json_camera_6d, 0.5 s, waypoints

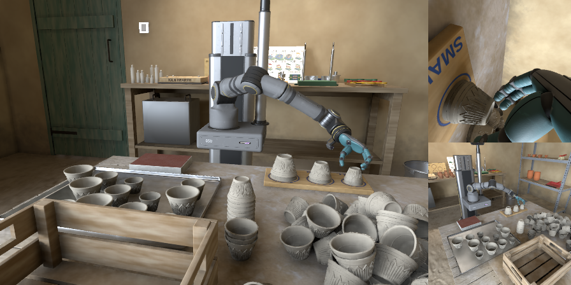R 448 72 949, -40 74 -54, 86 10 -50, 49, tips 12 7 104, 18 69 105, 3 67 106. Base. Camera 379, 0 -97 -25
{"arm": {"position": [0.448, 0.072, 0.949], "rotation": [0.314, 0.669, 0.674, 0.859, 0.103, -0.502], "gripper": 0.049, "thumb": [0.012, 0.007, 0.104], "index": [0.018, 0.069, 0.105], "middle": [0.003, 0.067, 0.106]}, "base": [0.000, 0.000, 0.000]}

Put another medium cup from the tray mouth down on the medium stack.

{"arm": {"position": [0.345, 0.007, 0.965], "rotation": [0.796, 0.385, 0.468, 0.426, 0.194, -0.884], "gripper": 0.069, "thumb": [0.013, -0.001, 0.104], "index": [0.018, 0.079, 0.105], "middle": [0.003, 0.080, 0.106]}, "base": [0.000, 0.000, 0.000]}
